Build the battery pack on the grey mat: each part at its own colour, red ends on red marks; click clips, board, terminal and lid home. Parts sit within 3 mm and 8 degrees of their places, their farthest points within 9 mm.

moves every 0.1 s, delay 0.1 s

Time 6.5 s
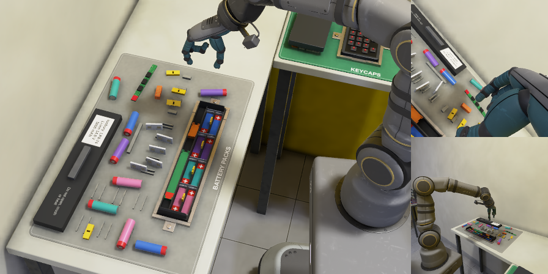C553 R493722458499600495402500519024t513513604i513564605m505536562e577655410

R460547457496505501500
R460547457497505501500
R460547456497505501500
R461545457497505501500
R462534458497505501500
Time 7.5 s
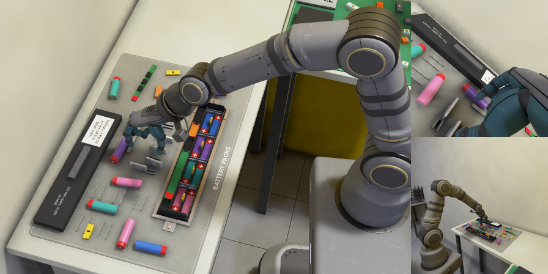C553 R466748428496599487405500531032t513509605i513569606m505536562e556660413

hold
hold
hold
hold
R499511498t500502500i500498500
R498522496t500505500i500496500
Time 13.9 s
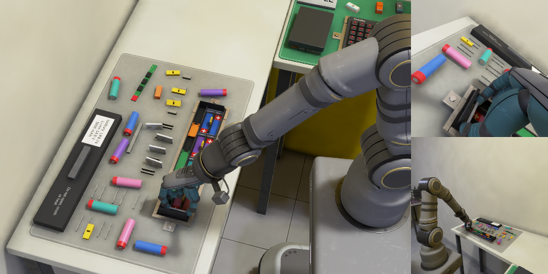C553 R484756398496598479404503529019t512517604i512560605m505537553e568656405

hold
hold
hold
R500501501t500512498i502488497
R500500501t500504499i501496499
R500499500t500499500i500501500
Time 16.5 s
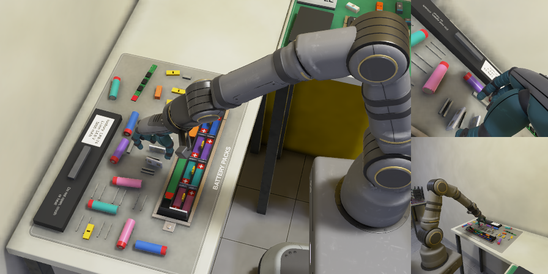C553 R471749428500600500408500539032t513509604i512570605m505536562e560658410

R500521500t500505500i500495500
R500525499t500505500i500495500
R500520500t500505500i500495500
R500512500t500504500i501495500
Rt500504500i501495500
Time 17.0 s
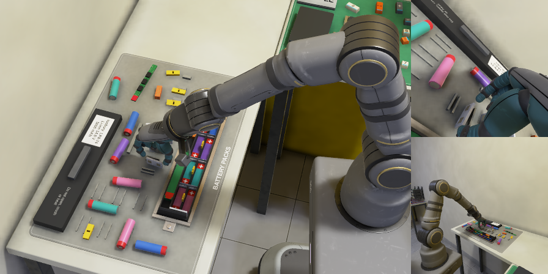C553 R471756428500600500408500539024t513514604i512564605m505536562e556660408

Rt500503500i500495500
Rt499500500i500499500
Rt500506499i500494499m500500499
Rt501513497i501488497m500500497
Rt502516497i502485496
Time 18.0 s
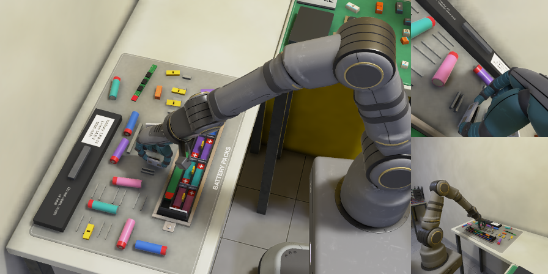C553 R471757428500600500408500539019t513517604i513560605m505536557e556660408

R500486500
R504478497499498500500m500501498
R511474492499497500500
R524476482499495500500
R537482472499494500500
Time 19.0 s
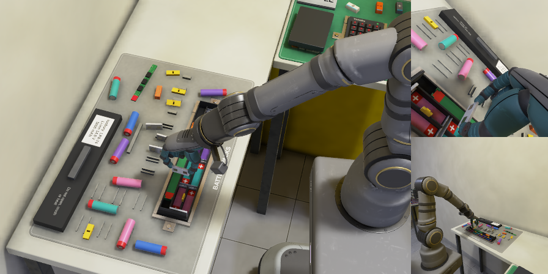C553 R487749416499600498405500531019t513517604i513560605m505537554e575655406

R505509496
hold
hold
hold
hold
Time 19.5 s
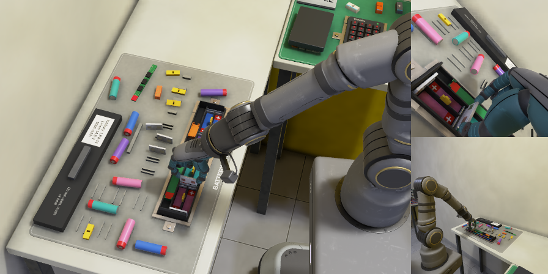C553 R489752414500600497404501529019t513517604i513560605m505537554e575655406

R499503500501499500500
R498505500
R499507500501499500500
R499507501
hold
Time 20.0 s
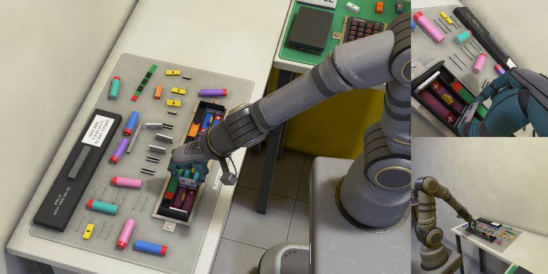C553 R489754414500600498404501528019t513517604i513560605m505537554e573655407

hold
hold
hold
hold
R500501500501499500500
R499502500502499500500
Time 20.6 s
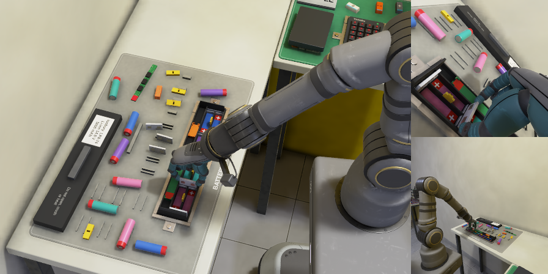C553 R489755414500600498404501528019t513517604i513560605m505537554e573655407

R499504500
R499505500
R500506501
R500506501
R500505501
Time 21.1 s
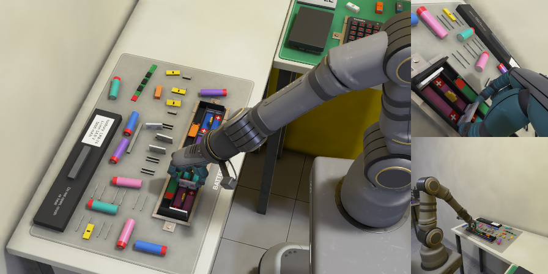C553 R489756414500600500404500527019t513517604i513560605m505537554e571655407

hold
hold
hold
hold
hold
R500501501t500508499i501492499
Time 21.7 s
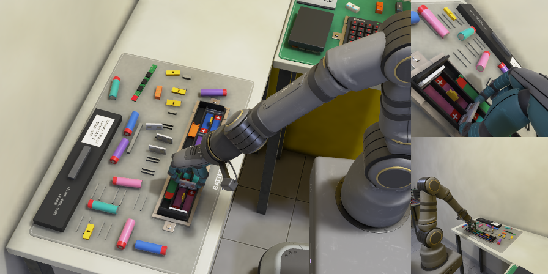C553 R489757414500600500404500527019t512517604i512560605m505537554e571655407

R500500501t501500500i500499500
R500499501t500499500i500501500
R499498501t500498500i500501500
R499490502t500498500i500502500
R498482503t500497500i500502500
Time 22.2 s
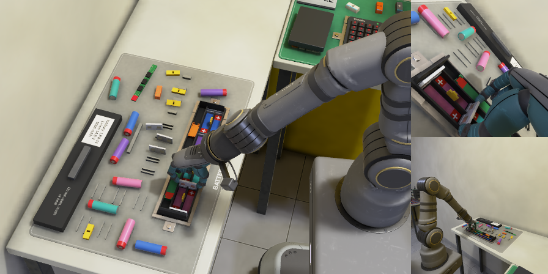C553 R489756414500600500404500527023t512515604i512563605m505537554e572655407

R492476510t500493500i500507500m500499503
R485476520t500494500m500500505
R474481533t500496500m500500505
R467489543m500500505
R465495546m500500504
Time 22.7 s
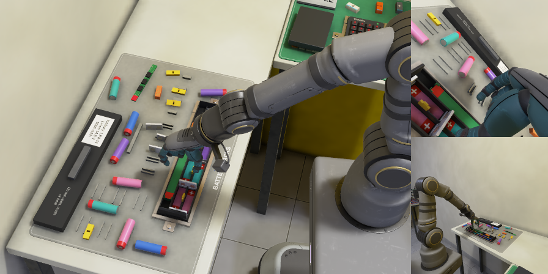C553 R483748422500600500404500527032t512509604i512569605m505537559e571655408

R467499544
R474502536
R481504527m500500501
R488504516
hold
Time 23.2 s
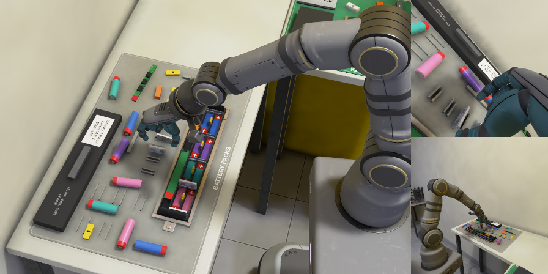C553 R473749436500600500404500527032t512508604i512569605m505537562e561658413

hold
hold
hold
R500511501t500503500i500497500
R500521500t500506500i500495500
R500525500i500495500
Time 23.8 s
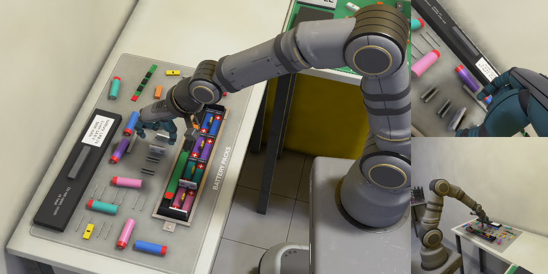C553 R473750436500600500404500527030t512509604i512568605m505537562e559659414

R500520500t500505500i500495500
R500512500t500504500i500495500
Rt500504500i500495500
Rt500504500i500495500
Rt501503500i501497500
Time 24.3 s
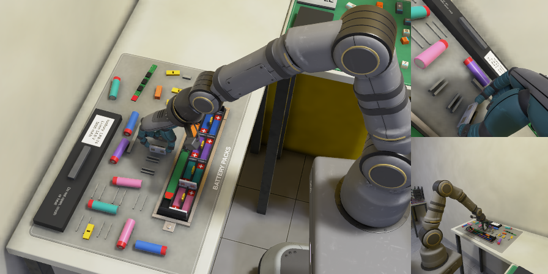C553 R473756436500600500404500527021t512515604i512562605m505537562e557660415

Rt501509498i502491498m500500498
Rt501515497i502485496m500500497
Rt501515497i502485496
Rt501516496i502484496m500500497
hold
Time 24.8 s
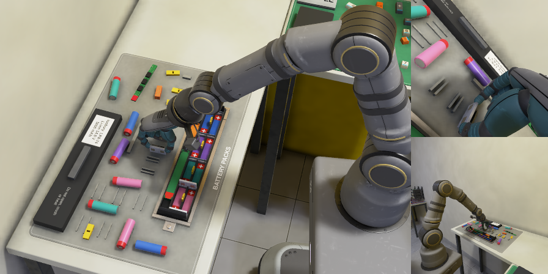C553 R473757436500600500404500527019t513517604i513560605m505537559e557660415

Rm500500497
hold
hold
R500494501m500500498
R500486501
R505478499
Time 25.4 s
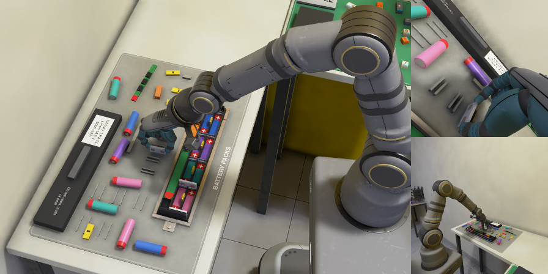C553 R473755436500600500404500527019t513517604i513560605m505537555e557660415

R512473497499500501500t502516497m500500498
R529476493498501501500
R545482490
R552493488
R550503488499501500500
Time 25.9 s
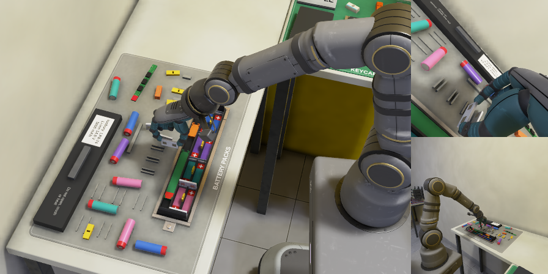C553 R484747433499600499404499528019t513517604i513560605m505537553e571655410

R537512491499502499500
R525516495
R513513498
hold
R502504500
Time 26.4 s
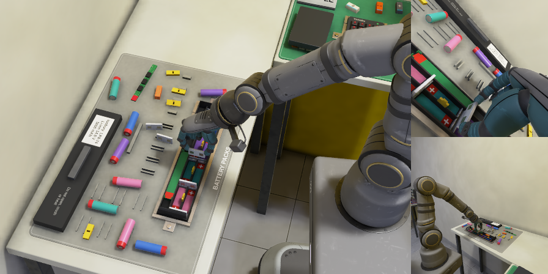C553 R494751431499600498404500529019t513517604i513560605m505537553e577654407

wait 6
R499500500
hold
hold
hold
R500502500
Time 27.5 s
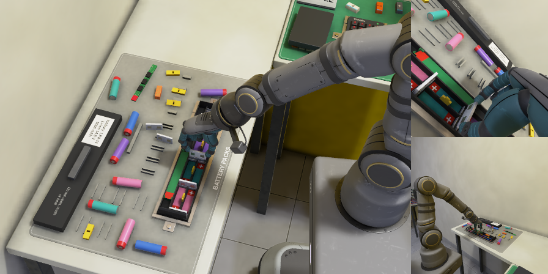C553 R494752431499600498404500529019t513517604i513560605m505537553e576654407

R500504500501499500500
R500506500
R499506501
hold
hold
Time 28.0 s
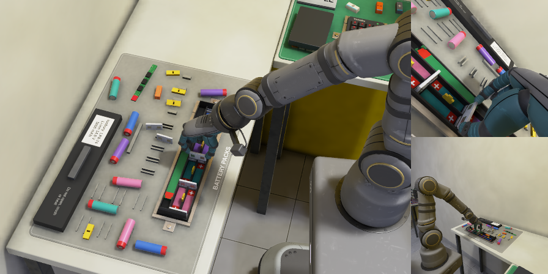C553 R494754431499600499404500529019t513517604i513560605m505537553e575655408

hold
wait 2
R500501500
R500502500500499500500
R500504500
R500505501
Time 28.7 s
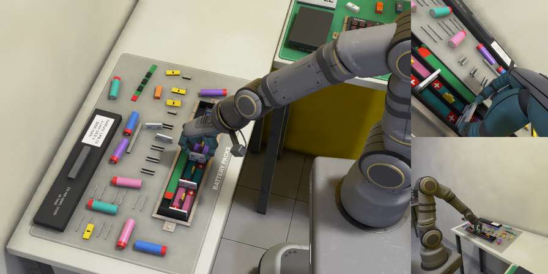C553 R494754431499600499404500528019t513517604i513560605m505537553e575655408

R499507500
R499507500
hold
hold
R500503500
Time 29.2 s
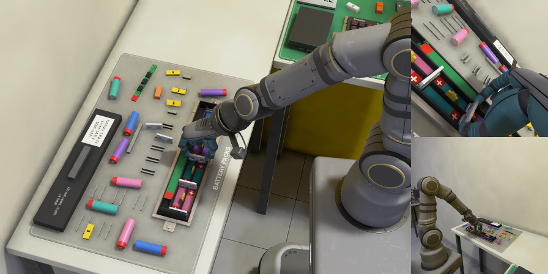C553 R494756431500600499404500528019t513517604i513560605m505537553e573655409

hold
hold
hold
hold
R499501500t502512498i501488498m500501500
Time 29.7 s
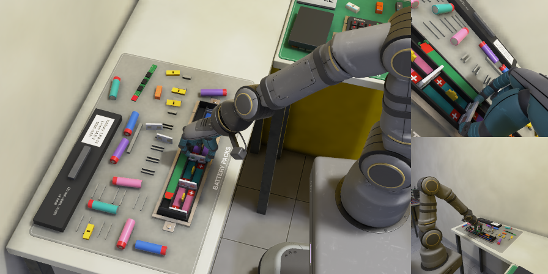C553 R494756431499600499404500528019t513517604i513560605m505537553e573655409

R500500500t500504499i500496499
R500499500t500499500i500501500m500499500
R499497500t500499500i500501500m500499500
R499490500t500498500i500502500
R497482501t500498500i500502500
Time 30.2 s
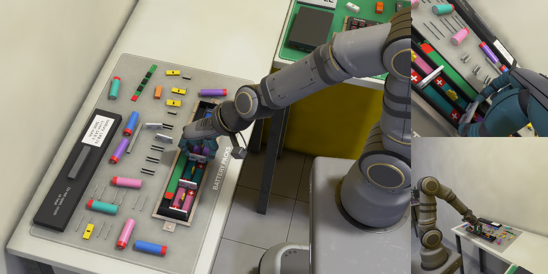C553 R494756431499600499404500528022t513515604i513562605m505537553e574655409

R492477506500501500500t500494500i500505500m500500501
R484478512500502500500t500494500i500506500m500500505
R473483520501503500500i500505500m500500507
R465489526501504500500i500503500
R462495527m500500504
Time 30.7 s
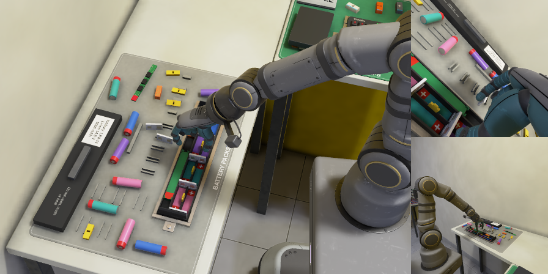C553 R489749434499600499404499529031t513509604i513569605m505536559e573655409

R464499526500504499500m500500503
R471503520
R479505515501503500500
R488505509
R494503505
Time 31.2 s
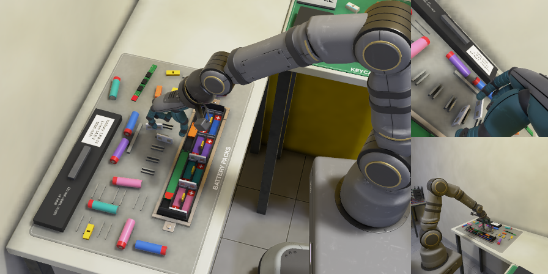C553 R477749443500600499406500533032t513509604i513569605m505536562e563658415

hold
R499500501500500500500
hold
hold
R500511500t500503500i500497500
R500521501t500506500i500495500
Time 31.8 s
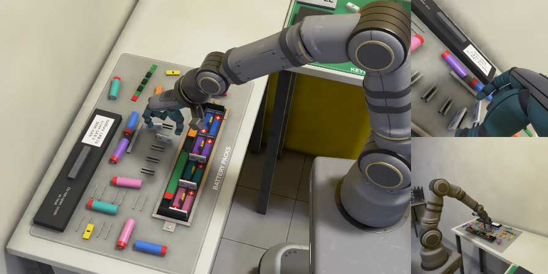C553 R476750443500600500406500534031t513509604i513569605m505536562e562658415

R500524501i500495500
R500519501t500505500i500495500
R500511500t500504500i500495500
Rt500504500i500495500
R500503500t500504500i500496500
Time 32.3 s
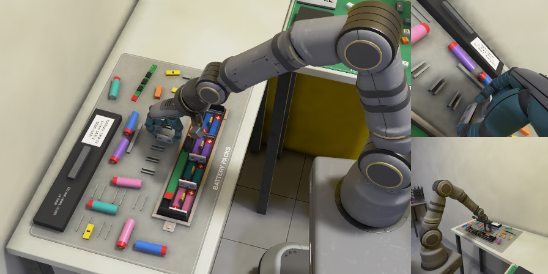C553 R476756444500600500406500534021t513515604i513562605m505536562e559659417

Rt500504499i500495499
Rt500510498i501489498m500500498
Rt501516496i502484496m500500497
Rt501515497i502485496
Rt501517497i502484496m500500497
hold
Rm500500497
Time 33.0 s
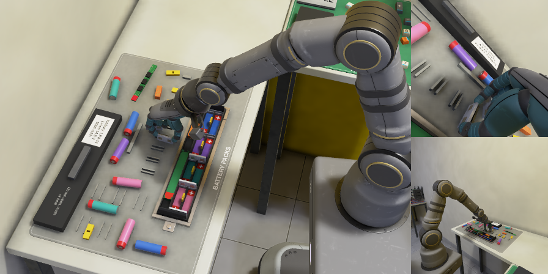C553 R476757444500600500406500534019t513517604i513560605m505536558e558660417

R499499500
R499494500
R500486500t501516496m500500497
R505478501500499500500
R514473503500498500500
R531476506499497500500
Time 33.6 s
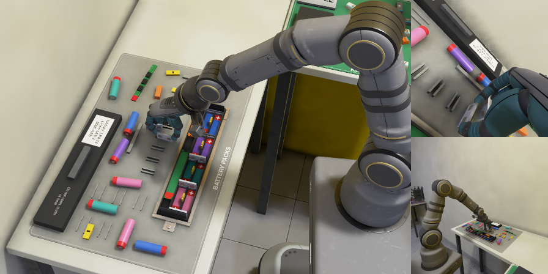C553 R477752444500600500406500534019t513517604i513560605m505537554e562658416

R547482508499497500500m500501499
R553493509500497500500
R551503508500497500500
R539512507500497500500
R526516505
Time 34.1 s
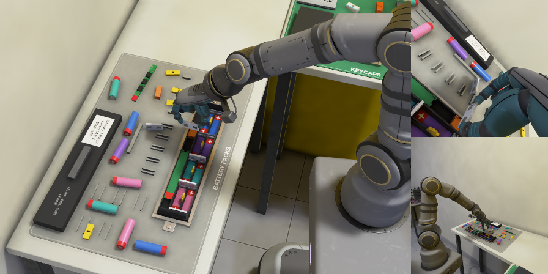C553 R494748446500600499405500530019t513517604i513560605m505537553e575655410

R514513503
hold
R502504501
hold
hold
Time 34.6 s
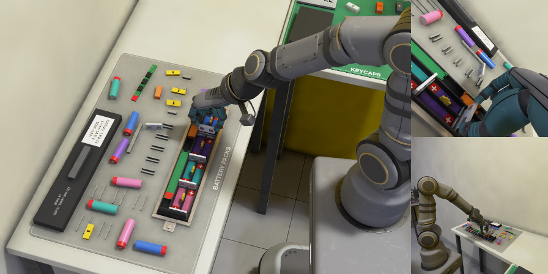C553 R499752447499600499404500529019t513517604i513560605m505537553e575655410

hold
R499502501
R499504501500499500500
R499506501
R499506500
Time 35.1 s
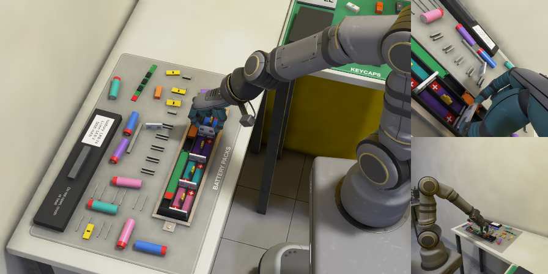C553 R499753447499600499404500528019t513517604i513560605m505537553e574655411

R500505500
hold
hold
hold
hold
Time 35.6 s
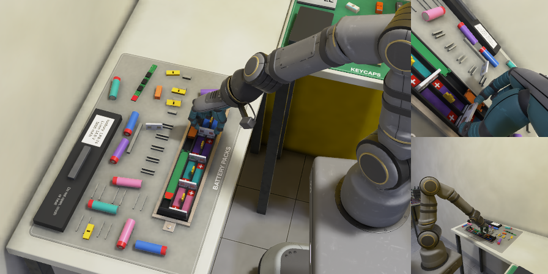C553 R499754447499600499404500528019t513517604i513560605m505537553e574655412

R499501500
R499502500501499500500
R499503500
R499505500
R500506500
R500507500
